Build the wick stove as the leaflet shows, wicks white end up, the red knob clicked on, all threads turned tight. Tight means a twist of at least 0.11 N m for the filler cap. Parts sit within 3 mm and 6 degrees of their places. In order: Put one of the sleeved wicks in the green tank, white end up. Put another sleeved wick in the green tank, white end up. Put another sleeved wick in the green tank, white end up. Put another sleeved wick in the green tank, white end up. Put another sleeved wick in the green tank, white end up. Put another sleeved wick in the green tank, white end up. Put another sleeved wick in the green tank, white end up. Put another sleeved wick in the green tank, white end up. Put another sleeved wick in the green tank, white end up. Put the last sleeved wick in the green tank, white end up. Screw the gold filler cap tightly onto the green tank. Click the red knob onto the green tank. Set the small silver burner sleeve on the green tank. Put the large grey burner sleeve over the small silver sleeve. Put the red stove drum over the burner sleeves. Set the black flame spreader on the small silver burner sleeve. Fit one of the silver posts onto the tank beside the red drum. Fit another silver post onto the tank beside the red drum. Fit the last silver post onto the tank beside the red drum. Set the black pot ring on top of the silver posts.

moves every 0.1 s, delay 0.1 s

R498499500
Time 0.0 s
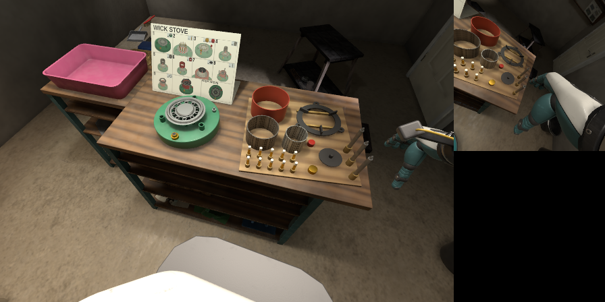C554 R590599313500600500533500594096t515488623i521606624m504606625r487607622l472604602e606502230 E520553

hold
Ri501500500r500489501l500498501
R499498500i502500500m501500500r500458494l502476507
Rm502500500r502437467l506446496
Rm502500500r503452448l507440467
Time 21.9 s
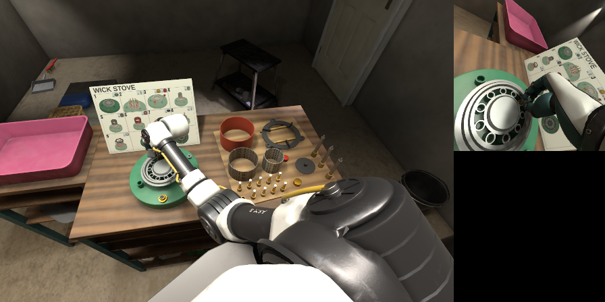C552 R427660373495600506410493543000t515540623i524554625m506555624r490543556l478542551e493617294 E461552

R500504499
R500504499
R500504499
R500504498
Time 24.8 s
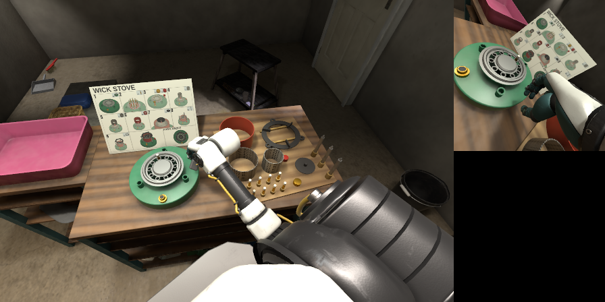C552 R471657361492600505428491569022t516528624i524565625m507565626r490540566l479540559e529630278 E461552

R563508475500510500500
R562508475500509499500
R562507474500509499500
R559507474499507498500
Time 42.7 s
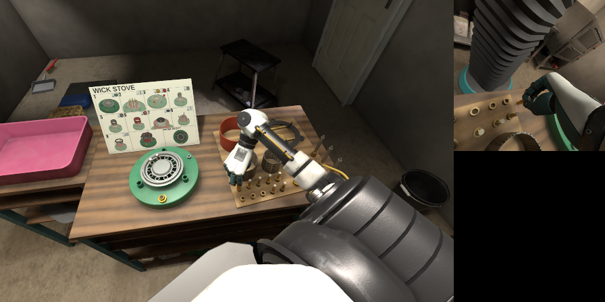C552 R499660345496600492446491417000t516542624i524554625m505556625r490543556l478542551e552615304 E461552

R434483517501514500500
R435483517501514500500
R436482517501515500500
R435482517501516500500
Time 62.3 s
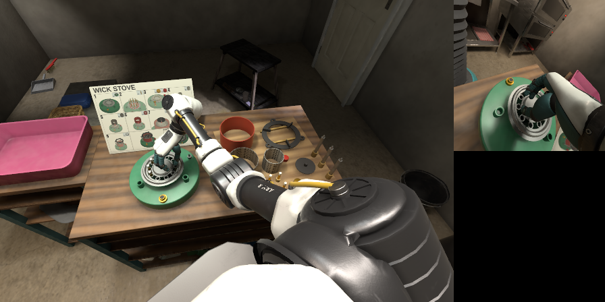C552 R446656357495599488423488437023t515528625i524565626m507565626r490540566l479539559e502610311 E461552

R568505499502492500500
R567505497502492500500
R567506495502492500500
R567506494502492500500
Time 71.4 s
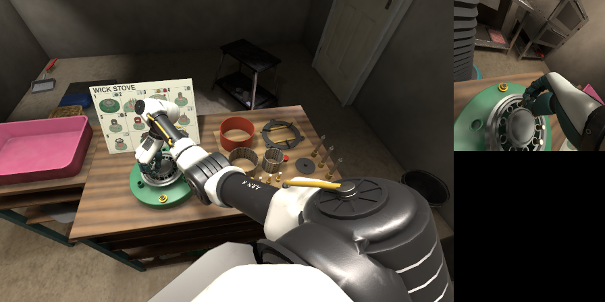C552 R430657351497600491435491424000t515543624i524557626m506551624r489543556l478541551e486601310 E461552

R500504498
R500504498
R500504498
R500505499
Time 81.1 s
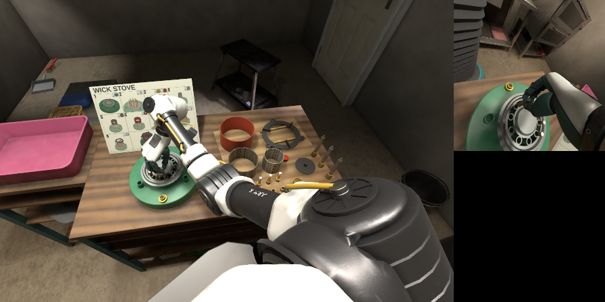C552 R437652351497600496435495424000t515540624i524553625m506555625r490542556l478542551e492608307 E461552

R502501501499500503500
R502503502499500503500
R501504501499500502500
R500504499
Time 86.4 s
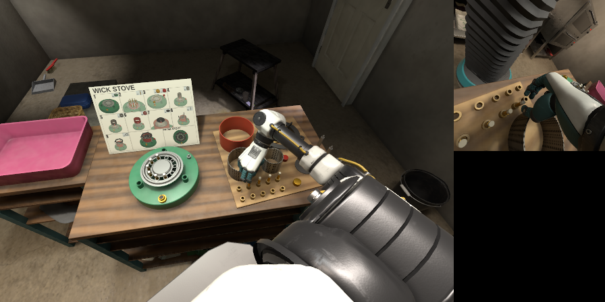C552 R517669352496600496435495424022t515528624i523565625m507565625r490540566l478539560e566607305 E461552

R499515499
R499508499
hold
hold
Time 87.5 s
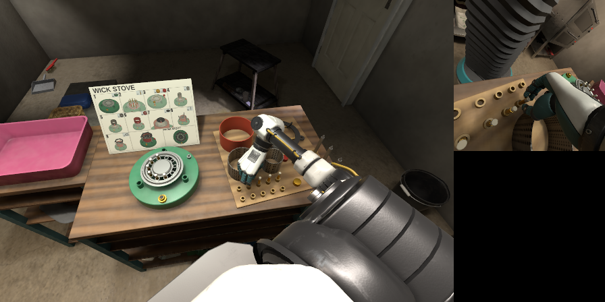C552 R517674352497600496435495424013t515533624i523561625m507560625r490540566l478539560e562610304 E461552

Rt500504500i500496500m500495500
Rt500504500i500496500m500495500
Rt500504500i500496500m500495500
Rt500502499i500499499m500499499
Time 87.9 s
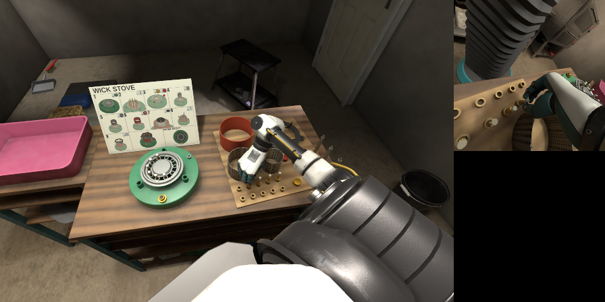C552 R517674352497600496435495424004t515536624i524557625m507554626r490540566l478539560e562610304 E461552

Rt500506498i499498499m499498498r500500499l500500499
Rt501511496i499496498m499497497r500500497l501500497
Rt501511496i499495498m499496498
Ri499493498r500500497l501501497
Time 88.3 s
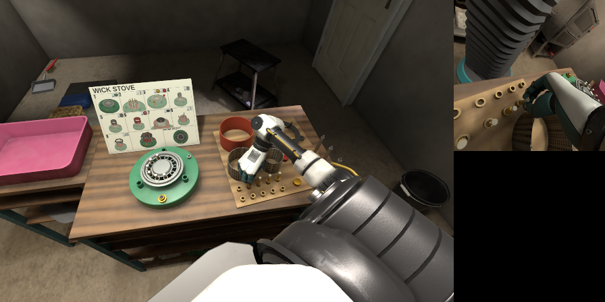C552 R518674352497600496435495424001t515539624i524556625m506552624r490540565l479539558e562610304 E461552

Rt501505498i499494498m500499500r500500497
Rt501504499m501501501r500500497l500500498
Rr500500497l500500498
Rl500500498
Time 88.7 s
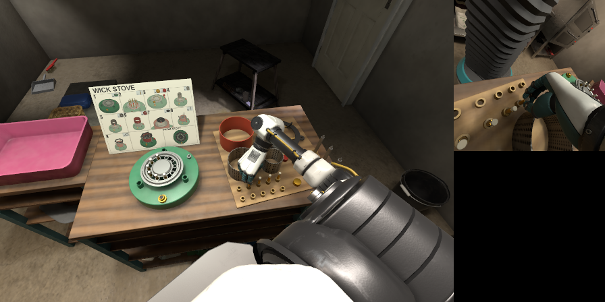C552 R517674352497600496435495424000t515540623i524556625m506551624r490540561l479540555e562610304 E461552

R499494499r500501497l500501498
R499485499
R496477499500501500500
R490472499500503500500i498494498r500501499l500501499
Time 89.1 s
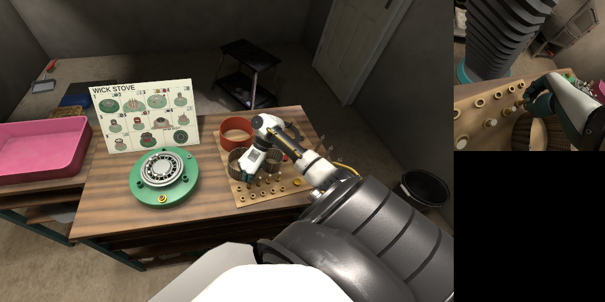C552 R517672352497600496435495424000t515539624i524556625m506551624r490541558l478541553e563609304 E461552

R476474499500508499500
R459478499500513499500
R445483499500518499500t502505499r499501499
R439485501501520499500
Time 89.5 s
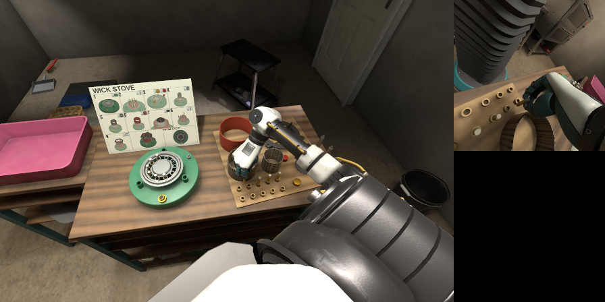C552 R509663352497600496428496430000t515539624i524556625m506551624r490542557l478542552e564608305 E461552

R438486502501521499500
R438485503502522500500
R439484504502523500500
R439483505502524501500
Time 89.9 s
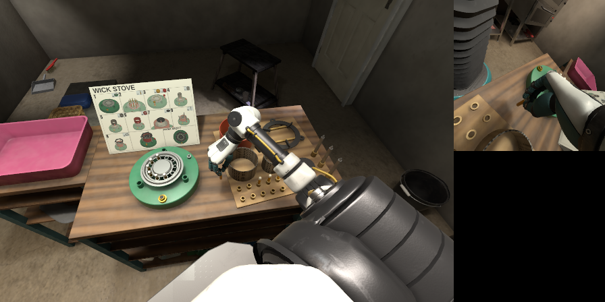C552 R483657353498600499410497456000t515539624i524556625m506551624r490542556l478542552e545619301 E461552

R440483505501525501500t502507497i498492497l500500499
R440483504501526501500t502508497
R441485504501527501500t502509497i498491497
R444489502500526502500t502508497
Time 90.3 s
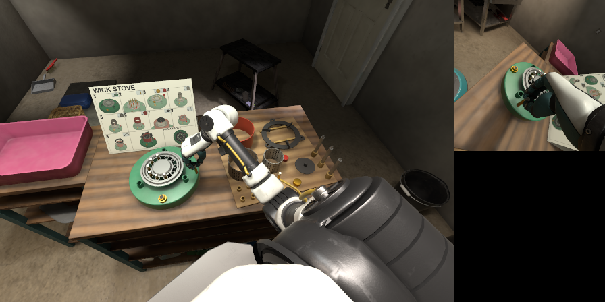C552 R463652355497600500401497484000t515540623i524556625m506551624r490542556l478542551e529623297 E461552

R453497500500523502500r500501500
R466506499500517501500i498491496
R480509498500510500500
hold
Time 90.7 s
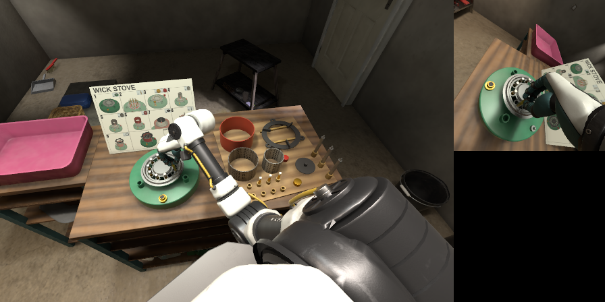C552 R445650356495600501401494514000t515540623i524556625m506551624r490543556l478542551e510625289 E461552

Rt502506498i498492497
R501499499t501504499i498493498m500502501
hold
hold
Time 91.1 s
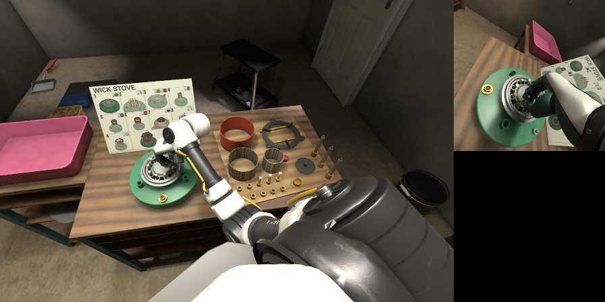C552 R443652356495600501402495518000t515540623i524556625m506551624r490543556l478542551e507625288 E461552

hold
R501501500501500502500
R503502501502501504500
R503504501501501504500
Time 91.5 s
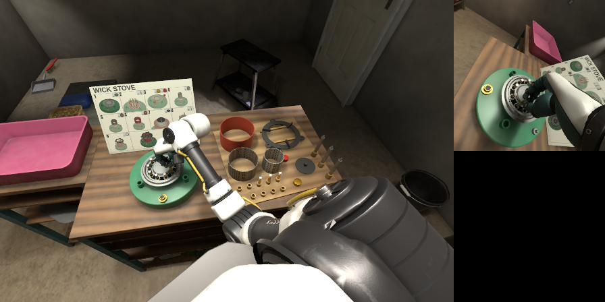C552 R443652356494600501402494518000t515539624i524556626m506551624r490543556l478542551e508625288 E461552

R501504499
R500504499
R499505498
R499505499
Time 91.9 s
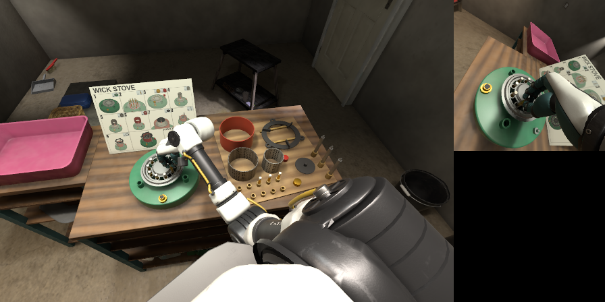C552 R444655357490600502402490518000t515539624i524556626m506551624r490543556l478542551e510626287 E461552

R500505499
R500504499
R500504499
R500504499
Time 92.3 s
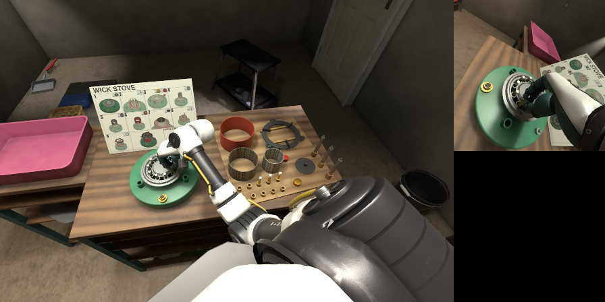C552 R444657357490600502402490518000t515539624i524556626m506551624r490543556l478542551e511626287 E461552

R500505499
R500505499
R500505499
R500504499
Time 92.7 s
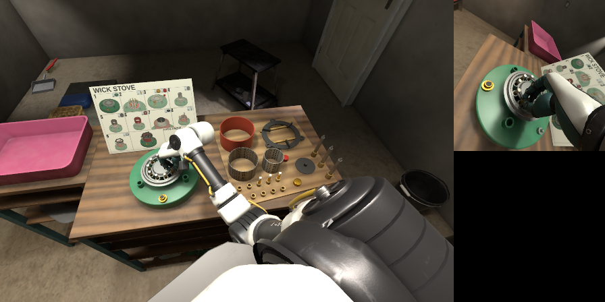C552 R444659357490600502402490518000t515539624i524556626m506551624r490543556l478542551e511626287 E461552

R500504499
R499504499
R499505499
R499505498
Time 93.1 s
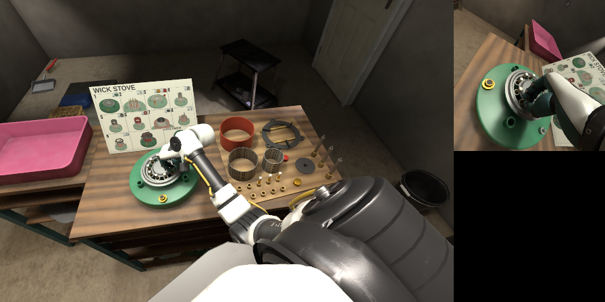C552 R444662357490600502402490518000t515539624i524556626m506551624r490543556l478542551e511626286 E461552

R500504498
R500502499
Rt502506498i498493497m500501501
R500498499t503508497i498492496
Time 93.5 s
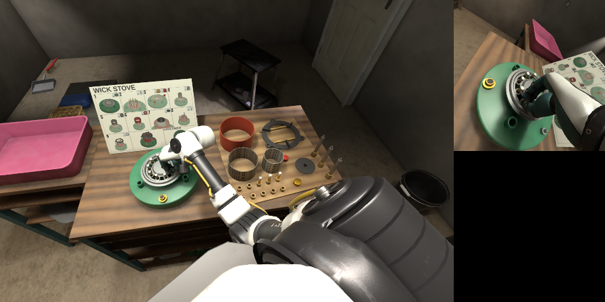C552 R443663357490599502402490518000t515539624i524556626m506551624r490543556l478542551e511626286 E461552

hold
hold
Rt502507498i498491497
hold
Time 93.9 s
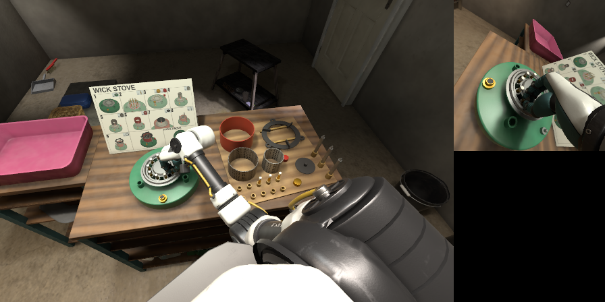C552 R444663357490600502402490518000t515540623i524556625m506551625r490543556l478542551e511626286 E461552

hold
Rt501504499i499495498
Rt500501500i500499500m501500500
Rt500498500i500502500m500502500
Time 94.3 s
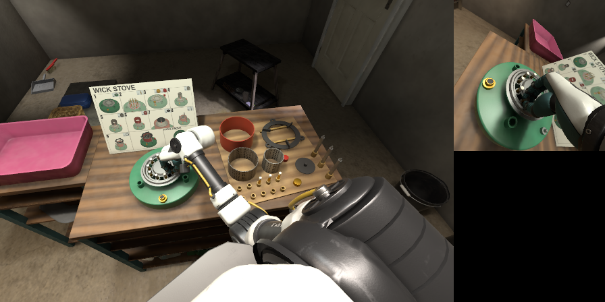C552 R444663357490600502402490518000t515539624i524556625m506551625r490543556l478542551e511626286 E461552

Rt500496500i500504500m500504500
Rt500493500i500506500m500511501r500499501l500499501
Ri499506499m500512500r500500503
Ri500503500m500508501r500499504l501498505
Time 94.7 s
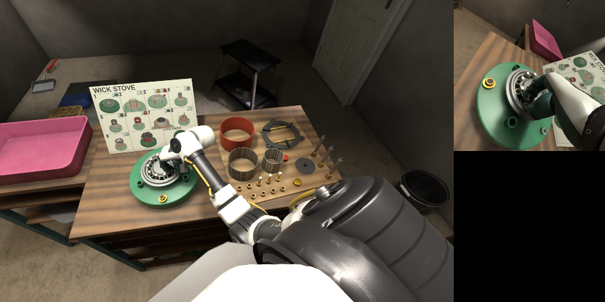C552 R444663357490600502402490518014t515533624i524563625m506561625r490543557l478541551e511626286 E461552

Ri499500500m500502500r500499503l501499504
R500495499t500499500i500499500r500498506l501498504
R500487499i500499500m500499500l501499503
R504480499501498500500t500496500i500502500m500502500r500498503
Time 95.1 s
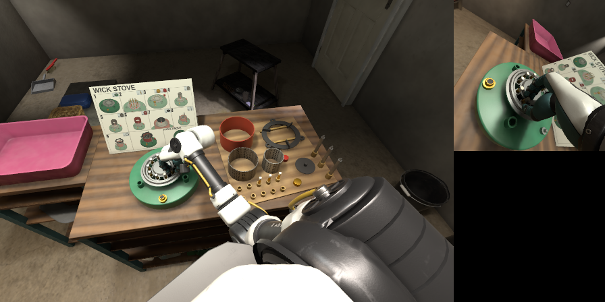C552 R444662357490600502402490518017t515532624i523563625m506563625r490541563l478539556e511626286 E461552

R512478500501494500500i500502500r500500502l501500502
R526483500501488499500
R543491501501481498500
R556499501501476497500l500501501
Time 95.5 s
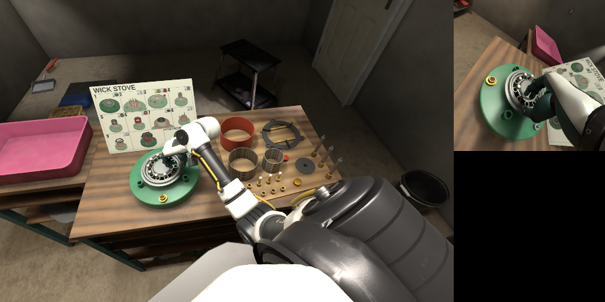C552 R450655357491600502401491508022t515528624i523565625m506565625r490540566l479538559e516626289 E461552

R563504500500474497500
R565506499499473497500
R565506498499474497500
R565506498499476498500
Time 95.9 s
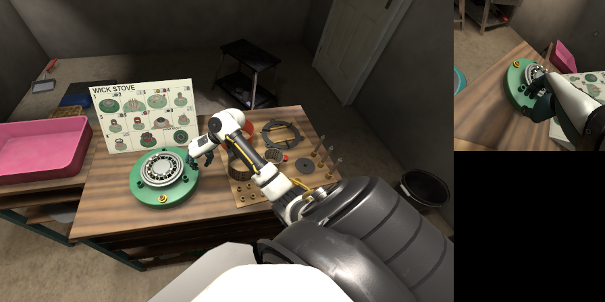C552 R474657357495600501404495474022t515528624i523565625m506565625r490541566l479539560e537622299 E461552

R566506498499477498500
R566506498498478499500
R565505498498479500500
R566506498499480500500
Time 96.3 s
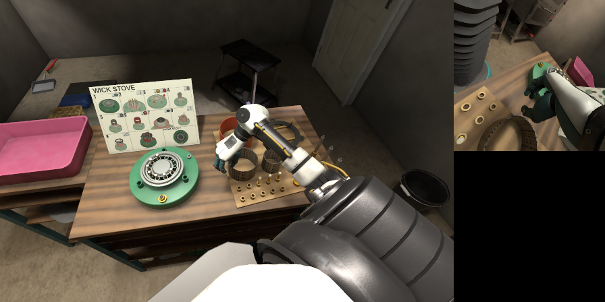C552 R499660357497600498416496446022t515528624i523565625m506565625r490541566l479539560e557612305 E461552

R564507497499481500500
R557510496499483500500
R543513495500487501500
R528516496500491500500
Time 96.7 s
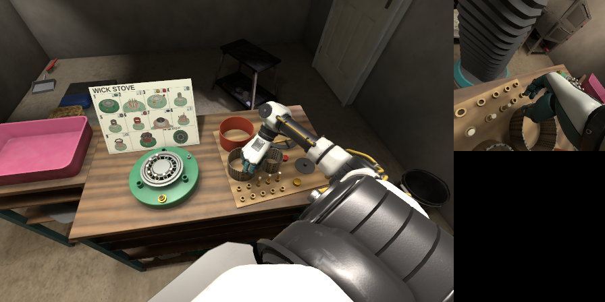C552 R522664356496600496431495428022t515528624i523565625m506565625r490541566l479539560e569602307 E461552

R513518497
R503518498
R499518499500500500500
R499514500
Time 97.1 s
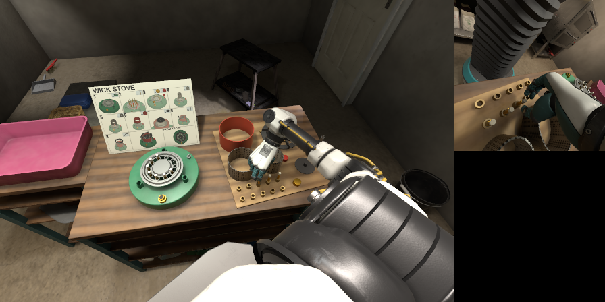C552 R527672355496600496435495424022t515528624i523565625m506565625r490541566l479539560e568604306 E461552

R499508500
R499502499
hold
hold
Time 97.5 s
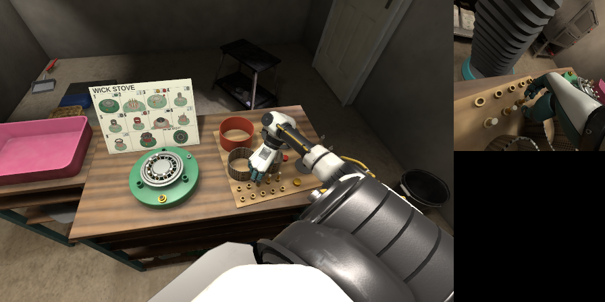C552 R527674355496600496435494424022t515528624i523565625m506565625r490541566l479539560e566606306 E461552

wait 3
R499498500
hold
R499498500
hold
hold
R500498499t500503500i500496500m500496500
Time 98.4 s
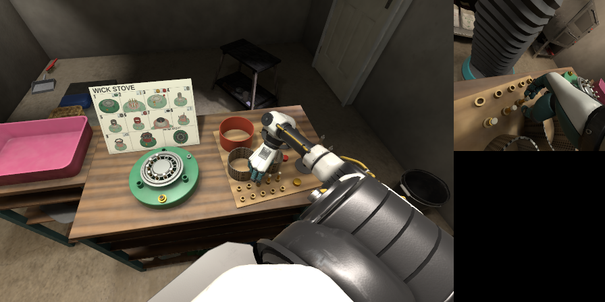C552 R527674355496600496435495424022t515528624i523565625m506565625r490541566l479539560e566606306 E461552

R500498498
Ri500496500m500495500
Rt500503500i500496500m500495500
R499498499i500496500m500495500
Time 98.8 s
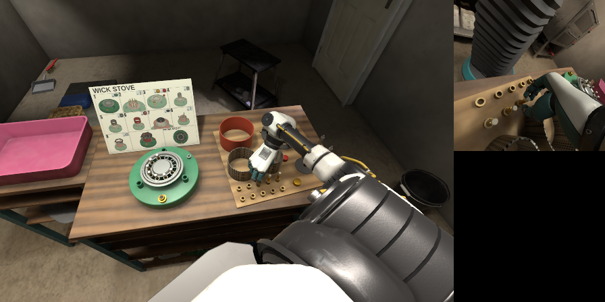C552 R528674355496600496435495424015t515531624i524561625m506560625r490541566l479539560e566606306 E461552

Rt500503501i500495500m500495500
Rt500503501i500495500m500495500
R499498499500500499500t500504500i500495500m500495500
Rt500506500i500495500m500496500
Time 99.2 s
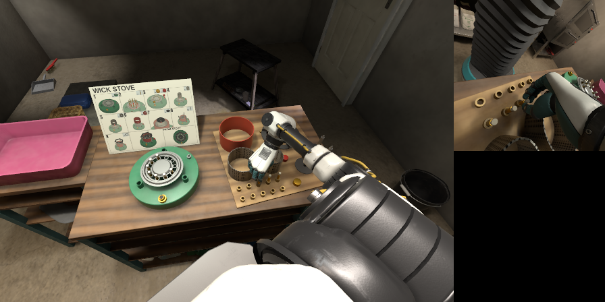C552 R527674355496600496435495424005t515534625i524555626m506554625r490541566l479539560e566606306 E461552

Rt500503499i500499499m500499499
Rt501507497i499497498m500498498r500500499l500500499
Rt501511496i498496498m500496498r500500497l500500497
Rt501512496i498494498m500495498l501500497
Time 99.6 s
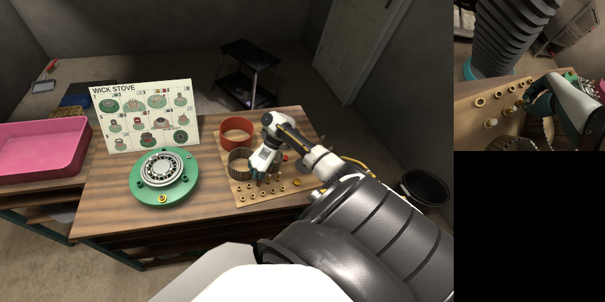C552 R527674355497600496435495424002t515537624i524554625m506552625r490541565l479539559e566606306 E461552

Rr500500497
Rr500500497l501501498
Rl500500498
Rr500500497l500500498
R500493499l500500498
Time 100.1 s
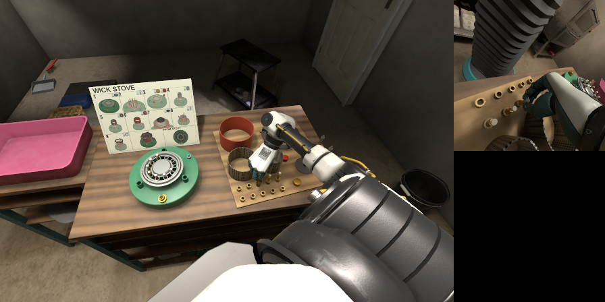C552 R527674355497600496435495424001t515537624i523554626m507552625r490540561l479540555e566606306 E461552

R500484499t501510497r500501497l500501498
R494477498500501500500
R482476496499502500500
R465478495498505500500r500501498l500501498
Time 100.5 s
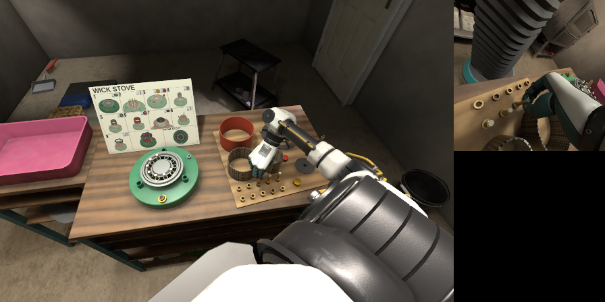C552 R526668355497600496435495424001t515537624i523554625m507552625r490541558l478541553e569603306 E461552

R448482496498508500500
R437485499498512500500
R433485504499514500500
R434484509500515499500
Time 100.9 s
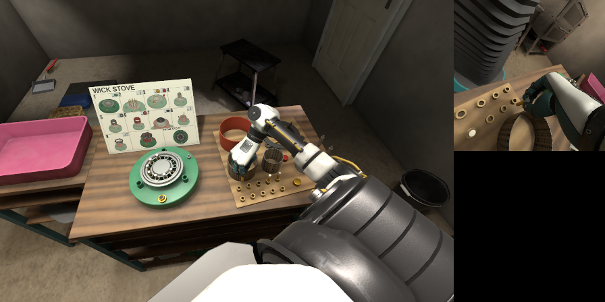C552 R507662354497600494426493433001t515537624i523554625m507552625r490542556l478541551e562608307 E461552

R435482513501516499500
R435481516502518499500
R437481518503519499500
R437482517503521499500
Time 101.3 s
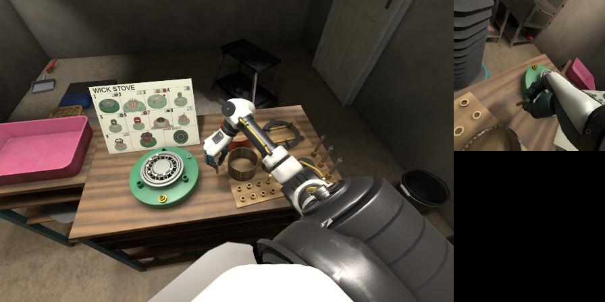C552 R479655361497600496412496454001t515537624i523554625m507552625r490542556l478541551e538616308 E461552

R436484515503522499500
R436486510502521500500
R437489504502520501500
R447496499501517502500
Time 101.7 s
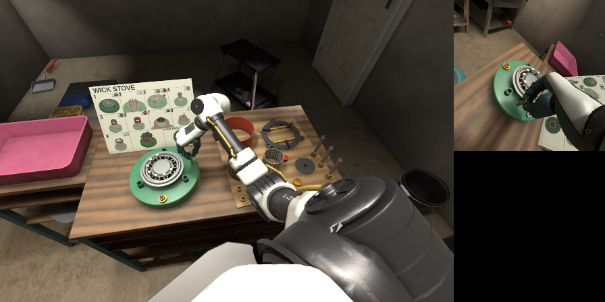C552 R458651365497600498403497476001t515537624i523554625m507552625r490542556l478541551e522618307 E461552

R461504496501513502500
R478507496501507502500
R490505497501503501500
hold
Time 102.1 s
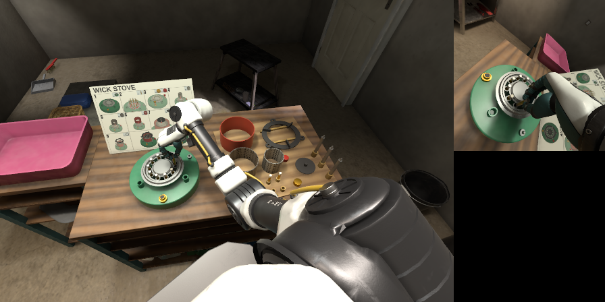C552 R444652365495600500401495491001t515537624i523554625m507552625r490542556l478541551e508618302 E461552

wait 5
R500498498
hold
hold
R501500498500500501500
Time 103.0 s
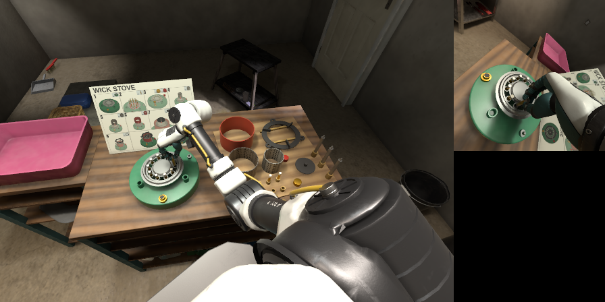C552 R444652364495600500401495491001t515537624i523554625m507552625r490542556l478541551e508619301 E461552

R503502498501500503500
R503504498501500504500
R502504499
R501504499
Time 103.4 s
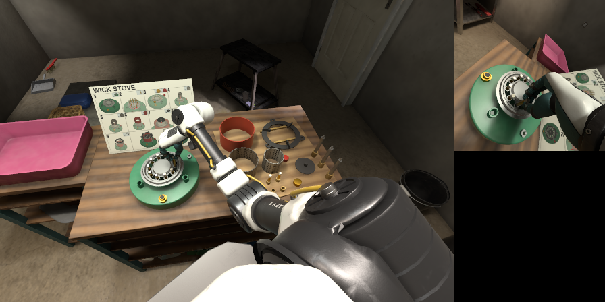C552 R445653364492600500401492491001t515537624i523554625m507552625r490542556l478541551e510620301 E461552

R500504499
R500505499
R499504498
R500504498
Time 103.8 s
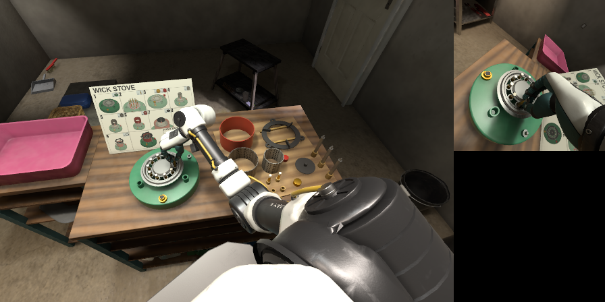C552 R445656364491600500401491491001t515537624i523554626m507552625r490542556l478541551e511620300 E461552

R500504498
R500504499
R500504499t500506498i499494498m499497498r499501500
R500504499
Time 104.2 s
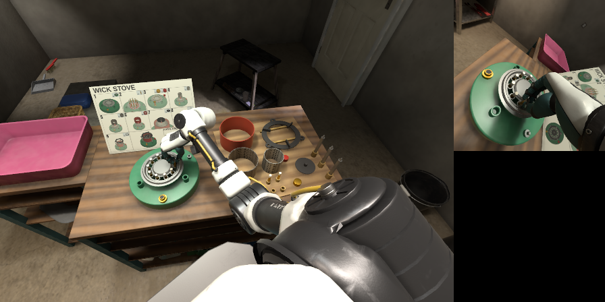C552 R445658364491600500401491491001t515537624i523554626m507552625r490542556l478541551e511620300 E461552

R500505499i499495498r500501500
R500505498m500498499
R500505498
R500505499
